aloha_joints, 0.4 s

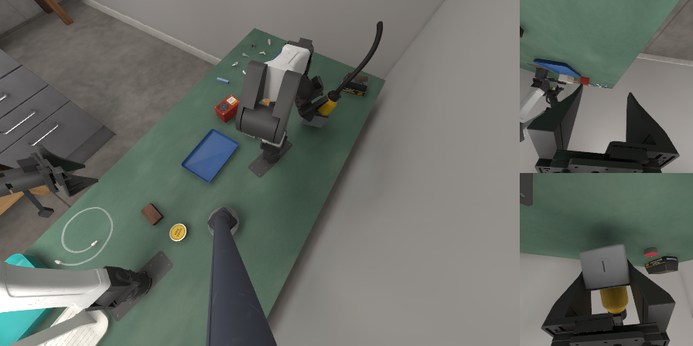R joints -69 -28 139 54 128 57, 56 -500 78, -50 -42 -75, 73 -68 -11, 60. L joints -1 17 97 62 37 -85, 416 193 101, 5 -80 -60, 100 6 0, 75. Camera -122 -41 619, 25 -26 -93, -73 -68 0
[-0.010, 0.296, 1.696, 1.084, 0.640, -1.492, 1.00, -1.196, -0.489, 2.425, 0.934, 2.242, 0.989, 0.80]

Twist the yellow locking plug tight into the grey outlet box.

[-0.010, 0.296, 1.696, 1.084, 0.640, -1.492, 1.00, -1.245, -0.480, 2.558, 0.797, 2.328, 1.093, 0.66]
